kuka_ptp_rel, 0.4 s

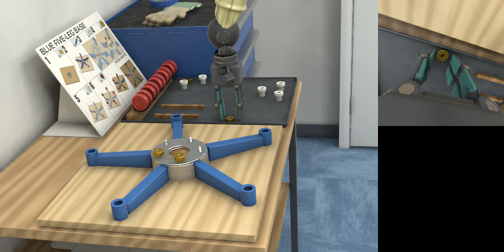R joints 133 15 -6 114 -21 -19 101, 647 -363 33, -1 -1 -100, 99 -11 -1, 38. Torso joints 622. Base. Camera 481 1058 657, 18 -89 -42, -98 -15 -10

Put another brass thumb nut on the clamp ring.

PTP_REL {A1 -0.10, A2 -0.01, A3 0.01, A4 0.01, A5 0.02, A6 0.08, A7 0.00}
